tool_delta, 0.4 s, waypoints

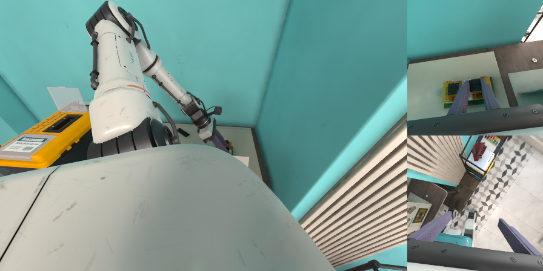R 303 187 -145, 0 100 0, 29 0 -96, 128. L 101 489 492, 58 81 -6, -10 0 -99, 30. Base. Head 73 40. Camera 606, 0 64 77, 100 0 0

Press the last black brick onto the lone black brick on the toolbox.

R500500500 L501501502500500500471 B500500500
